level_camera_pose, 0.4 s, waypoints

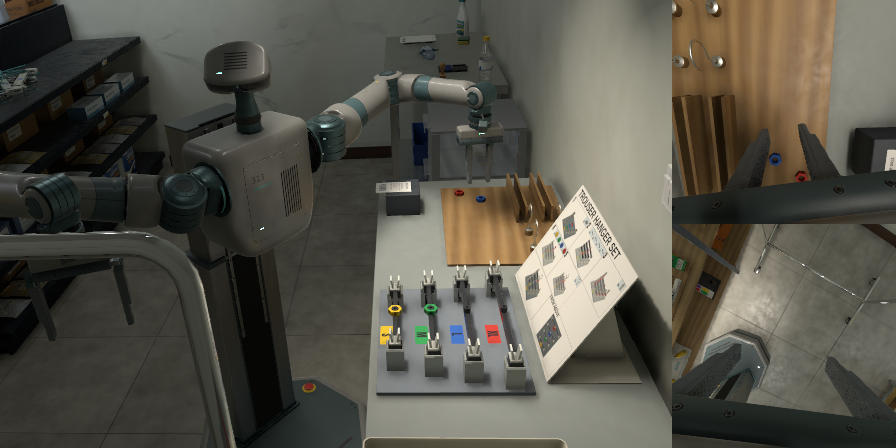R -508 690 979, 0 100 0, -97 0 -26, 128. L 371 834 1820, -1 100 -1, -100 -1 -5, 44. Base. Camera 974, -4 47 88, 100 8 0
R373673495500600500403500474128 L593709705499600499400499495044 B500500500

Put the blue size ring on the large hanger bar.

L600719730500600500402500483044
